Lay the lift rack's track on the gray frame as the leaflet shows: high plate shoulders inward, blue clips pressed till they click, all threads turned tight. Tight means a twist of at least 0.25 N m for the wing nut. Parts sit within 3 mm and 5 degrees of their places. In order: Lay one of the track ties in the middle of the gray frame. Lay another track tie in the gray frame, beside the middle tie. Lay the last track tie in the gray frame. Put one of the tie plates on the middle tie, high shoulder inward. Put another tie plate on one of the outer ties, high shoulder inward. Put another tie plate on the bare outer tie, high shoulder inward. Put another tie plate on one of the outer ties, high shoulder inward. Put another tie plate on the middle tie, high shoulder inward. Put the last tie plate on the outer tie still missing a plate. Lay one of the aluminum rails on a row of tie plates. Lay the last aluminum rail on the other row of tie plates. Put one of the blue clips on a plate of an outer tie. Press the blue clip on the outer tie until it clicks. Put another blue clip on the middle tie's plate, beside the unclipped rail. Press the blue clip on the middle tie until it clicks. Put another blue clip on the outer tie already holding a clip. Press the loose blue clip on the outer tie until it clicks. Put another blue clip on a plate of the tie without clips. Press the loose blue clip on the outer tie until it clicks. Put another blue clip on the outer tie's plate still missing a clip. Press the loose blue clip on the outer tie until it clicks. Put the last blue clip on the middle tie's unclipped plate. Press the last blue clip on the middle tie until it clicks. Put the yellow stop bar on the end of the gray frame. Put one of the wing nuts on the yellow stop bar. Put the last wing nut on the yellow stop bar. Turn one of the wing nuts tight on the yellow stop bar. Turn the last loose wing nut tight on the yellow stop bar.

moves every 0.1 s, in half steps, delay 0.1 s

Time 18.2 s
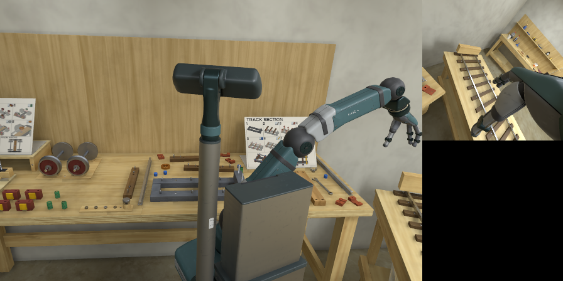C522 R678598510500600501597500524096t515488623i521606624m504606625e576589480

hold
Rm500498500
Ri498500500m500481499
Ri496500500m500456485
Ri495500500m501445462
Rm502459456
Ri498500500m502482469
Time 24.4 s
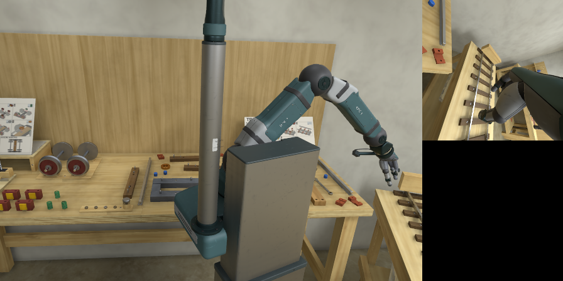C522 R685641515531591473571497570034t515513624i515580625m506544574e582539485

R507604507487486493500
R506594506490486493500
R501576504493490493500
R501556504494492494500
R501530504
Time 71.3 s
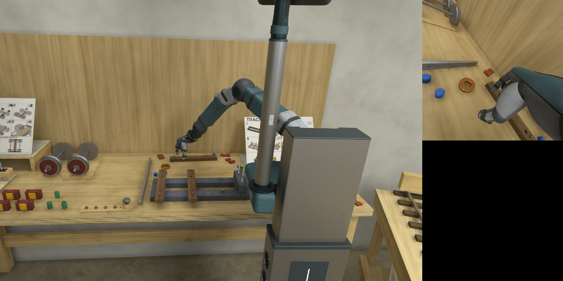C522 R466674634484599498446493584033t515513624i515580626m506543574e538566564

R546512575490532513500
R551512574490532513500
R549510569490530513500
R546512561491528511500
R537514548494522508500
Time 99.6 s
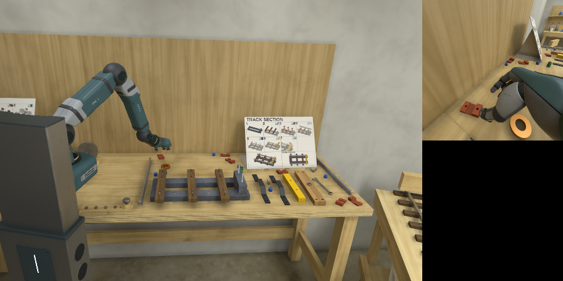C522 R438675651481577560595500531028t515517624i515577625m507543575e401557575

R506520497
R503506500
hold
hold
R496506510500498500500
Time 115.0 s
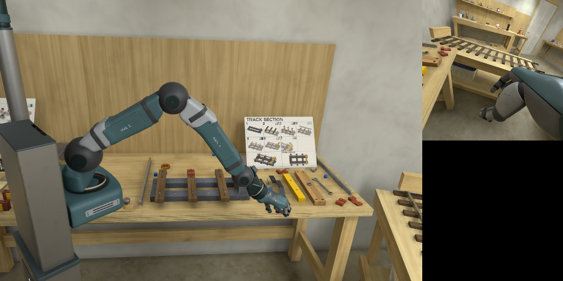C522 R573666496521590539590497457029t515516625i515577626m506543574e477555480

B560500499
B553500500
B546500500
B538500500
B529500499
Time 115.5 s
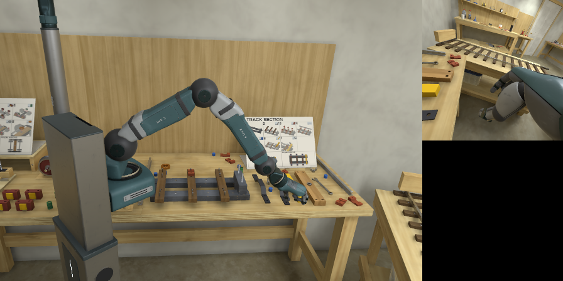C522 R595666517521590539590497457029t515516625i515577626m506543574e498555501

B519500500
B510500500
B503500504
B500500512
B499500523
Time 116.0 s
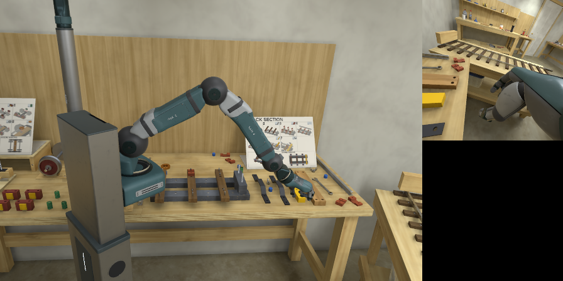C522 R602666523521590539590497457029t515516625i515577626m506543574e505555507

R500500503 B500500534
B500500544
R499500501 B500500554
R499500501 B500500561
B500500568
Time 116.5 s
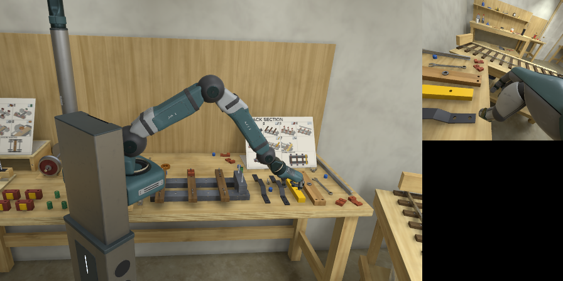C522 R596666546516590541595497470029t515516625i515577626m506543574e502555518

B500500573
R499500501 B500500578
R499498501500498500500 B500500581
B500500583
R500500500500500500500 B500500583
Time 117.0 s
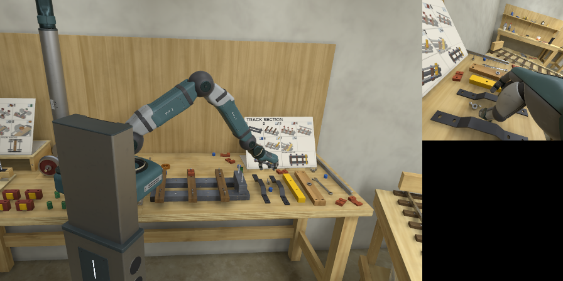C522 R574666591504590544600497497029t515516625i515577626m506543574e492555538

B500500580
B500500577
B500500572
B500500566
B500500559
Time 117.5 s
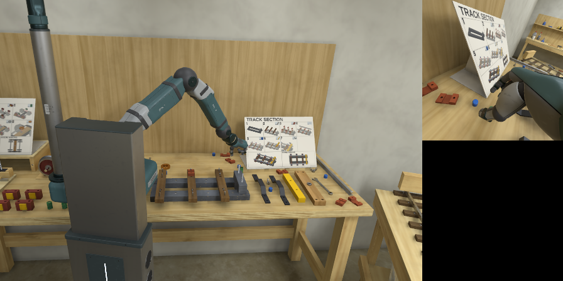C522 R540666630491590543597497525029t515516625i515577626m506543574e476555556

B500500551
R501500499 B500500541
B500500531
B500500521
R500500500
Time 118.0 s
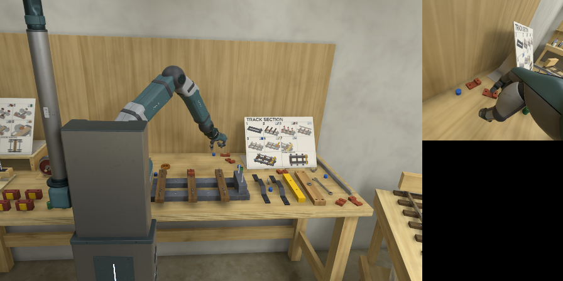C522 R514666648484590541591497542029t515516625i515577626m506543574e464555564

R501500499
hold
hold
hold
R523510506494496497500
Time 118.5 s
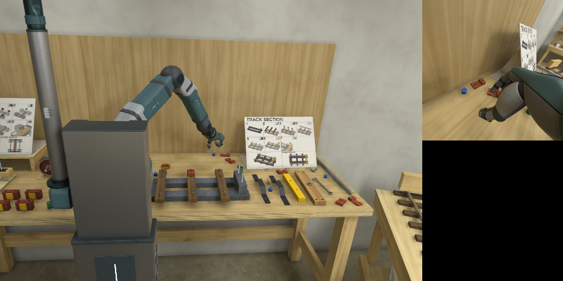C522 R512666649484590541590497543029t515516625i515577626m506543574e463555565

R547522510489494494500
R569534516484490493500
R582538517480488491500
R583538516480488491500
R579536512482490493500
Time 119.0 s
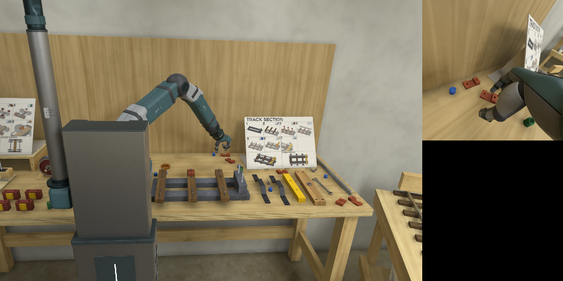C522 R525673652486594530587498549029t515516625i515577626m506543574e469566567

R561532507487492496500
R541526504493494496500
R521514501497498497500
hold
R501500499
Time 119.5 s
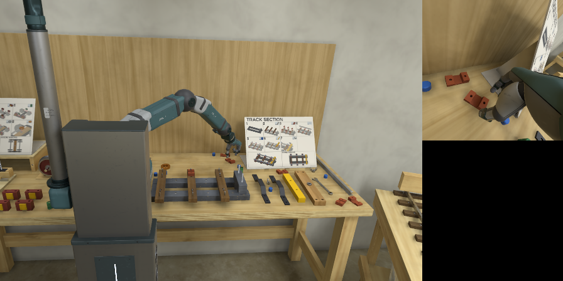C522 R538680654488598518584500555029t515516625i515577626m506543574e475581569

hold
R500502500
R500512503
R500522506
R501530507500498500500
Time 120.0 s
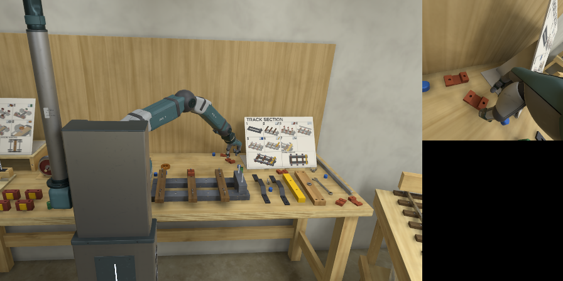C522 R539681654488598519584500555029t515516625i515577626m506543574e475582570

R501530507
R500530503
R500526503500500500500
R500518500
hold
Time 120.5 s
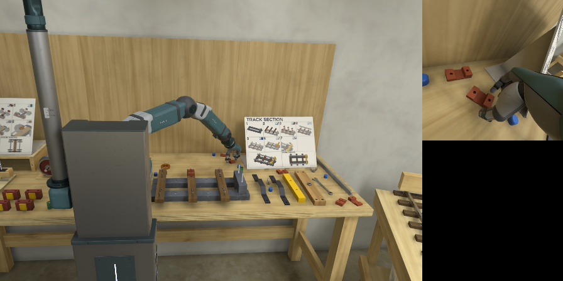C522 R539689655488598518583500555029t515516625i515577626m506543574e476589571

hold
Rt500506500i500495500
hold
Rt500506500i500495500
Rt500505500i500495500
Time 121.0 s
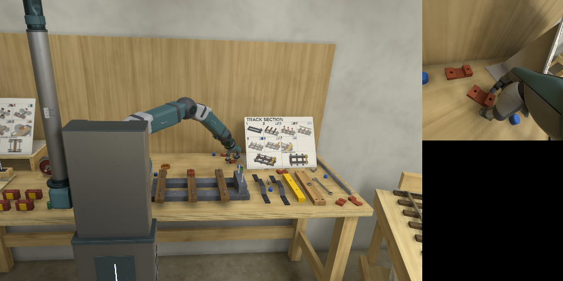C522 R539690655488598518583500555023t515520625i516573626m506543574e476589571

Rt500505500i500495500
Rt500506500i500494500
Rt500503500i499500500
Rt501514496i502486496m500500499
Rt502528490i504472490m500500497
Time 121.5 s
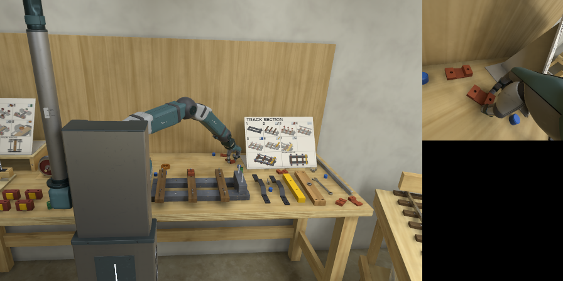C522 R539690655488598518583500555016t515525625i515570626m506543574e476589571

Rt504538483i506462482
Rm500500497
Rm501500497
R500496500i506462482m501500497
R500486500m500500497
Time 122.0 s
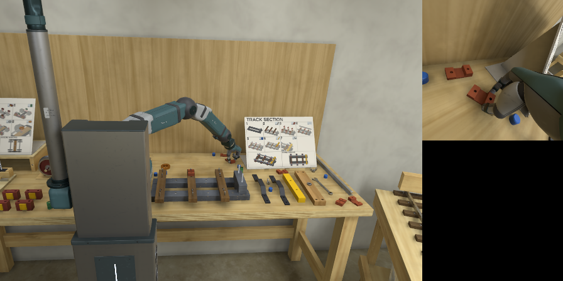C522 R539690655488598518583500555012t515528624i516568625m506544569e476589571

R501474496499498499500
R503468483492494497500m500500497
R503468469486488497500
R503472455479482496500m500500497
R504472448476476496500
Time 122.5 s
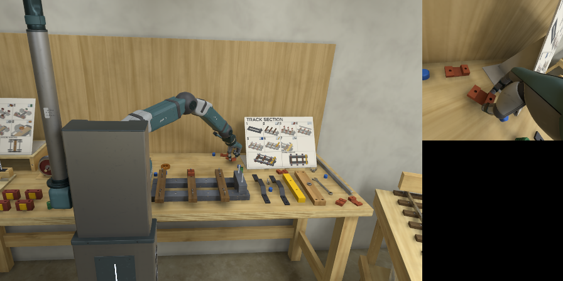C522 R539683650489599511580502560013t515528624i515568625m507544565e476583569

R504472445475474497500
R502470445475474497500m500501499
R500470443476474498500
R500472443475472500500
R499472442475472500500
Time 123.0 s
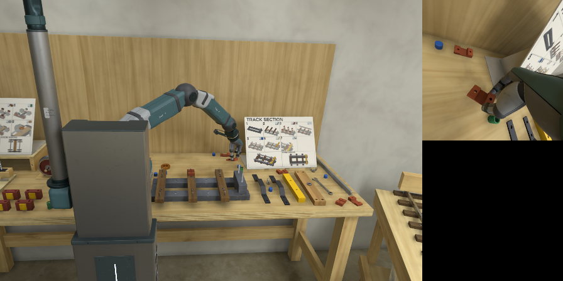C522 R540676635493599486564515575013t515528624i515568625m506544563e477573565

R499472445476472501500
R496472445477472503500
R496472445477470503500
R493472445480470503500
R493472445482470504500
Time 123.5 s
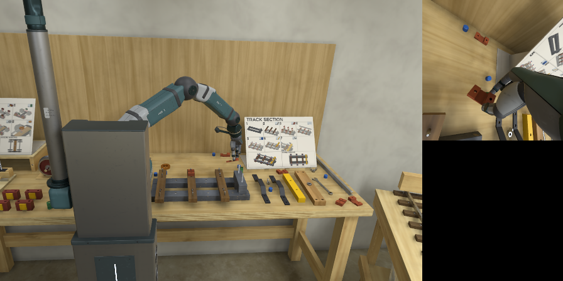C522 R540669619499594465542533585013t515528624i515568625m506545563e477565560

R492472443480470506500
R492472446482470507500
R490474448482468507500
R489474446483468508500
R487472445484468510500
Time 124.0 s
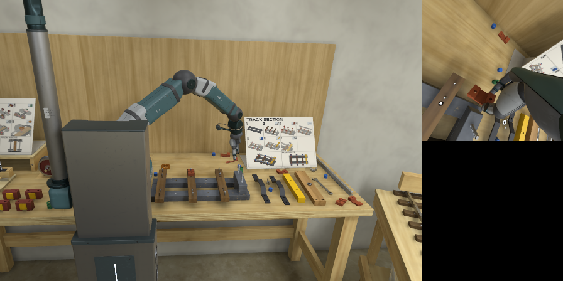C522 R538662604507587451515548586013t515528624i515568625m506545563e476558555

R486474446484468510500
R485478448486468511500
R483484449486470511500
R483492449487470513500
R482502448489468514500
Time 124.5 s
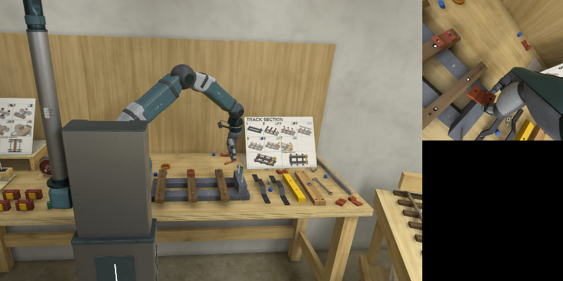C522 R534656590515581443486559580013t515528624i515568625m506545563e475552550

R482508450490468513500
R480514449491468514500
R480518449493468516500
R479520450493468516500
R478518452494468517500
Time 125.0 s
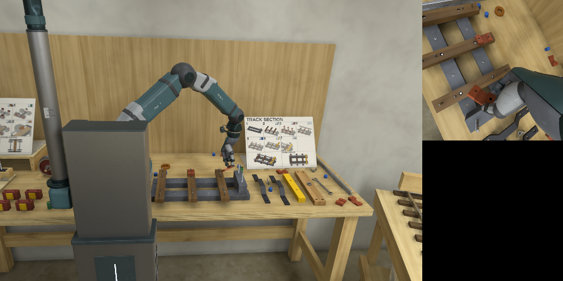C522 R529660576522579442456561566013t515528624i515568625m506545563e475550547

R475518452494468517500
R475518452496470518500t503536484
R475518455497470520500
R476518456499472518500
R478516460500474517500
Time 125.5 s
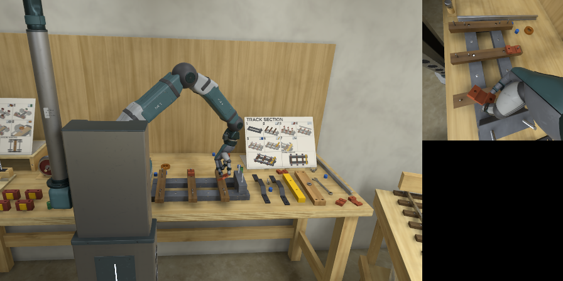C522 R523665564526580446430554548013t515528624i515568625m506545563e477549544

R480510469500480514500
R485508479500486511500
R492504489500492506500
hold
hold
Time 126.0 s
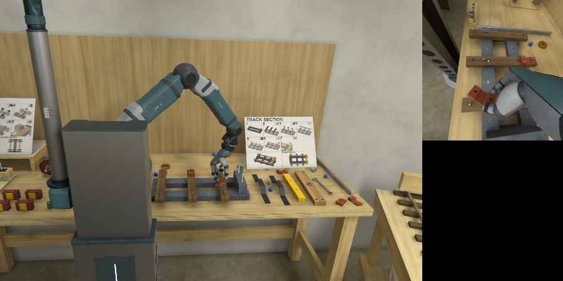C522 R520667557525583450420547537013t515528624i515568625m506545563e478549542

hold
B502500505
B506500520
B512500538
R497500506 B517501551
B518501554
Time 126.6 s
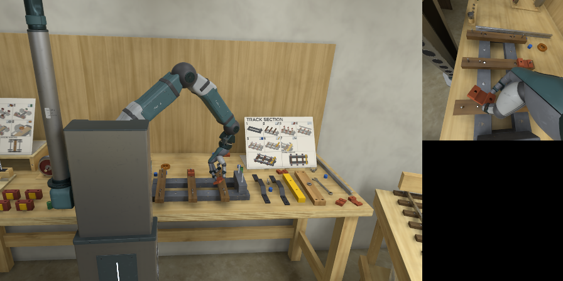C522 R516667564528583451418547533013t515528624i515568625m506545563e475549547

B516501546
B510500528
hold
R504498496
hold
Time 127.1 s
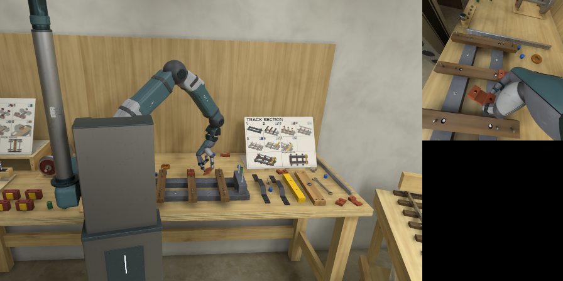C522 R504667584534583455414547521013t515528624i515568625m506545563e466549561

hold
R499500501
hold
hold
R511498486500494506500
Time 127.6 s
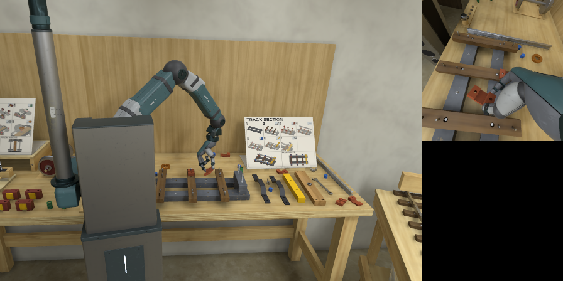C522 R505667583534583455414547522013t515528624i515568625m506545563e467549560

R524500473499488513500
R536500459500482520500
R538500451500480525500
R537498446503478528500
R536500445504478530500
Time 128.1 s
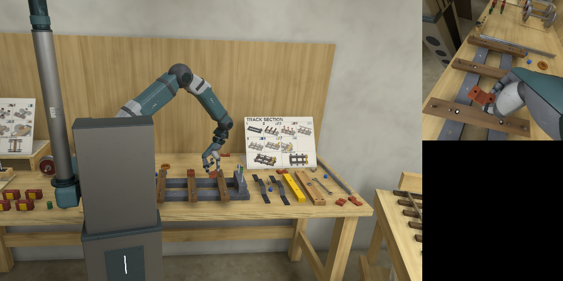C522 R511667575528587459407535512013t515528624i515568625m506545563e473553557

R536500445507480530500
R533502445508482528500
R528500446510484527500
R526500452511486526500
R519506465508490520500
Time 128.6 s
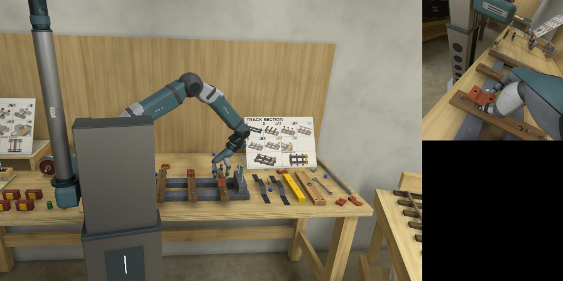C522 R520668560510595469400509496013t514528624i515568625m506545563e483560549

R511512477506494511500
R503508492503496506500
hold
hold
hold
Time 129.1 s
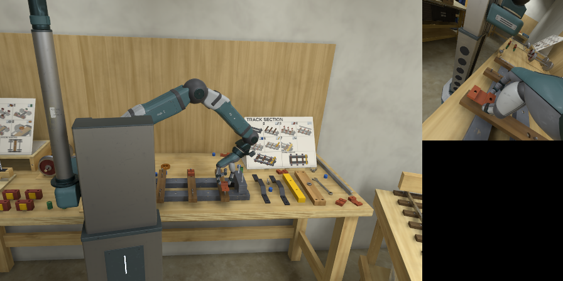C522 R523670554501597475401498490013t514528624i515568625m506545563e487564546

hold
hold
R501504501499502499500
R501510504
R500510503
R499506501
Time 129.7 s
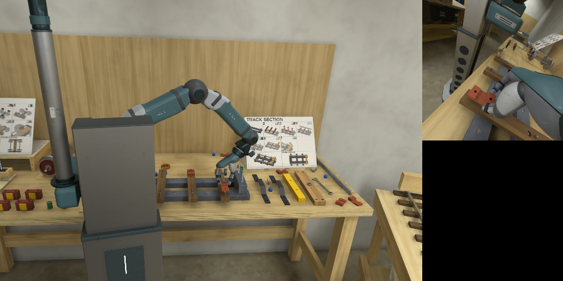C522 R523671554501596474400499491013t514528624i515568625m506545563e488565546

R499506499
R500508500
R500512500
R500514500
R500514500
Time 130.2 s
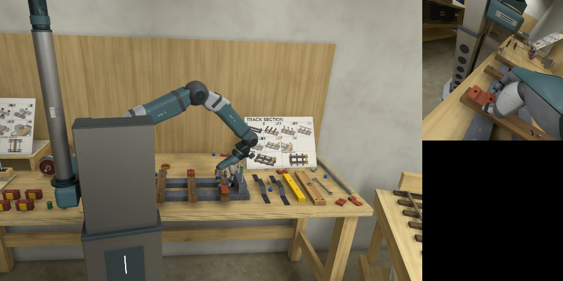C522 R523673555501596474400499491013t514528624i515568625m506545563e488567547

R500514500
R499514501
R499512501
R500508500
R500502500
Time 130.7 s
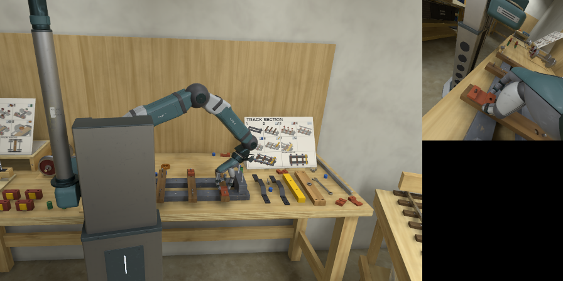C522 R523677555501596474400499491013t514528624i515568625m506545563e489569547

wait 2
R500502500t501519494i503479494
Rt499500500i500499500
Rt500498500i500502500
Rt500496500i500504500
Rt500490500i500509500m500499503
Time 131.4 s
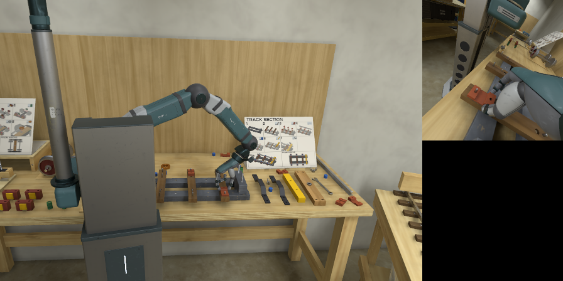C522 R523677555501596474400499491017t514526624i514570626m506545563e489570547

R500498500t501490500i501509500m500500506
R500486500t501494500i501503500m500498507
R500474500t501499500m500500506
R500462500i500497500m500500505
R499454501
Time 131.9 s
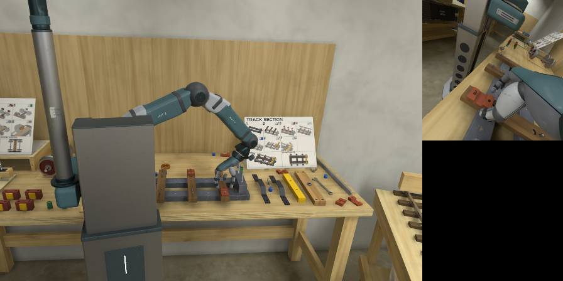C522 R523674555501596474400499491028t515517624i515577626m506543571e489568547

R499454501m500500502
R500462500m500500501
R500478500
Rm500500501
hold
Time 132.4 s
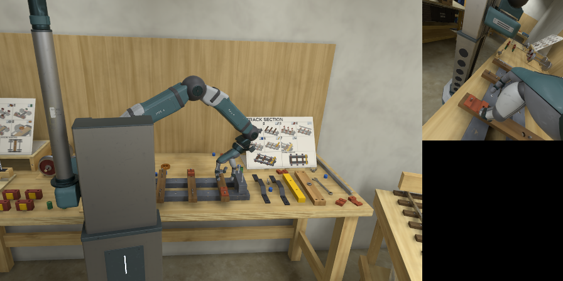C522 R523665555502596474400499491027t515517624i515576626m506543574e486562546

R500500500
Ri500501500
Rt515506500i500510500m500500506
Rt541528493i503535494m498511531
Rt551549477i506553483m497554550
Rt536564461i509550476m498597528
Rt504562455i508529481m500597494
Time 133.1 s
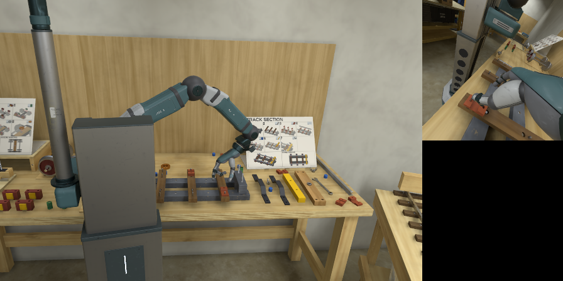C522 R523665555501596474400499491027t555541619i518609621m504556609e486562546

Rt487541470i506512490
Rt487518487i503507493m501511492
Rt496501501i498494506m500494504
Rt496488509i491464524m499456519
Rt489473513i491429528m500414500
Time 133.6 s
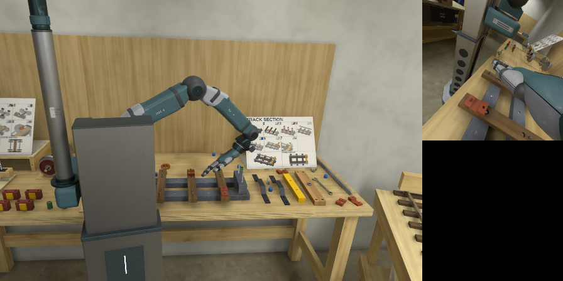C522 R523665555501596474400499491026t560601576i526639601m504645610e486562546

Rt477461508i496419514m502409464
Rt467455495i499447502m503443454
Rt476470494
Rt486484495
Ri500498499m500499494
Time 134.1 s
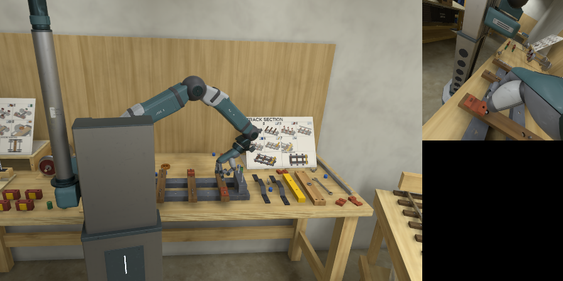C522 R523665555501596474400499491000t528551583i517554626m506544581e486562546

R501500501499502499500t498497499m500500495
R506496511497506492500t498497499i500495499
R511492523496510484500t498497499i500498500
R517488534493514479500i500498500
R521488541493518473500i500498499
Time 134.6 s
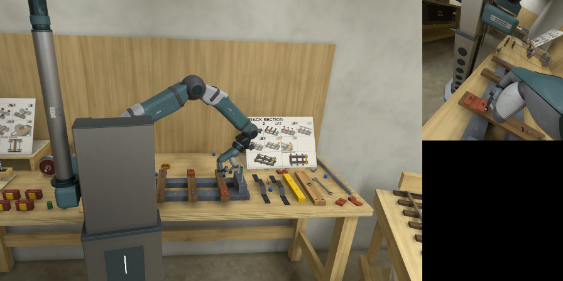C522 R524664557506596472400504495000t522545581i517550625m506544575e485561546

R521486547493520470500
R521484547496522470500i500499500
R521484547497524472500
R521486547497524472500
R520486548500526472500
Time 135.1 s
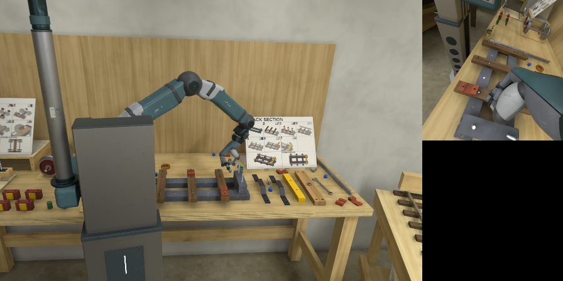C522 R530660569523590463405530512000t521544581i517548625m506544575e481558551

R518486550502526473500
R518486550503526475500
R518486550506526475500
R518488550506528475500
R517490551507528476500
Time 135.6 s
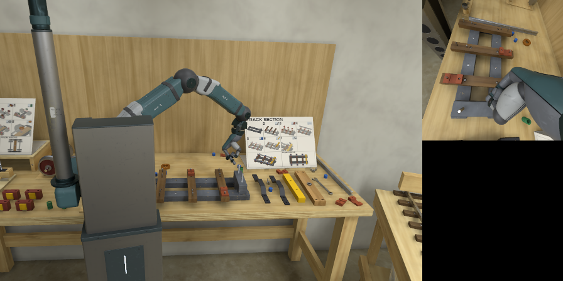C522 R535657582535584458421550534000t521544581i517548625m506544575e477556554

R515496552509528477500
R515502555511528477500
R514510554513528479500
R513514555514528480500
R510516555516530482500
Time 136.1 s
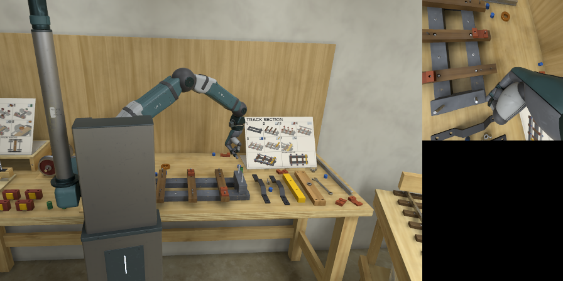C522 R540656596539580455444560557000t521544581i517548625m506544575e475556558

R510516555517530483500
R508516557518528485500
R508516557518528485500
R505516557520528486500
R504516558521528487500
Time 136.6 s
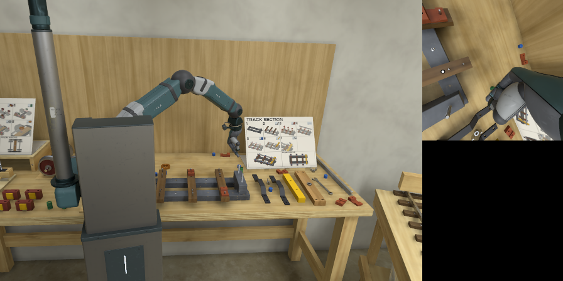C522 R542660611539581456471556578000t521544581i517548625m506544575e474560562

R503514557523528489500
R503514557524526490500
R501516558524526490500
R500516559525526492500
R498516558527526493500
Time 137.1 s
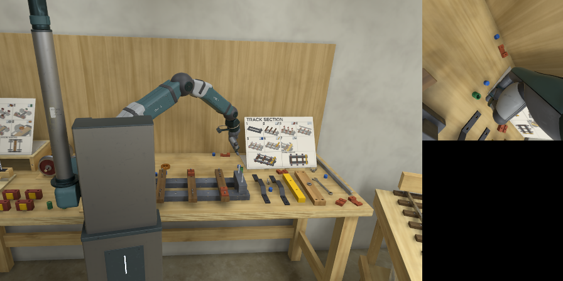C522 R543665626536586463498540592000t521544581i517548625m506544575e473563567

R497516559528524494500
R496514558530524496500
R496514558530524496500
R493516558531522497500
R493516558530522499500
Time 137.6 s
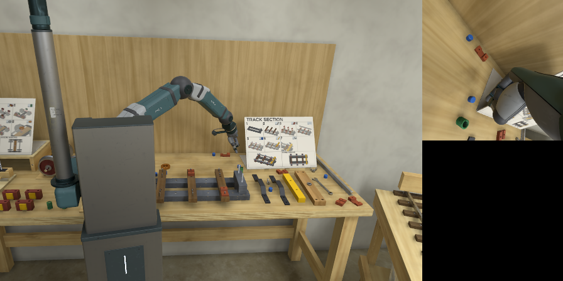C522 R543669641533592478521516597000t521544581i517548625m506544575e471567571

R491516557531520500500
R490516558533520502500
R490514558533518502500
R488514557534518503500
R486516557533516504500
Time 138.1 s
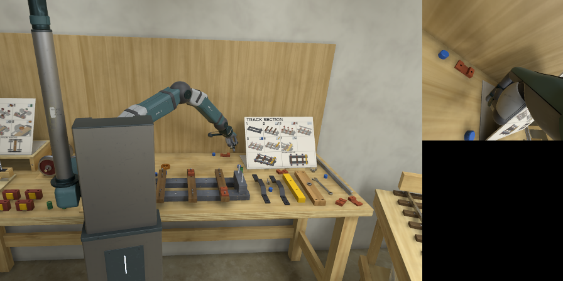C522 R541673657530595499539489592000t521544581i517548625m506544575e470574576

R486518557534516506500
R486518557534514506500
R484516555535512507500
R484514552532512507500
R486514548531510509500
